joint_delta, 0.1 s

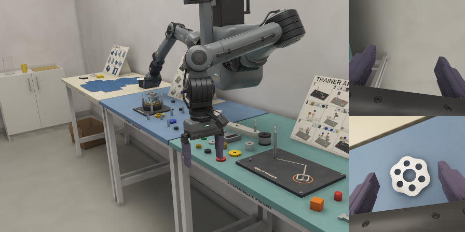R joints -20 108 -56 63 -10 1 -3, 190 -974 69, 10 -66 -75, -99 -10 -5, 94. L joints 1 113 -14 100 -74 20 17, 349 600 172, 0 0 -100, 99 13 0, 94. Torso joints 399. Base. Camera 653 1496 601, -23 -93 -30, -96 26 -7

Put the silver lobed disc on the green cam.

R456446577443485471420500 L500500500500500500500500 B500500500
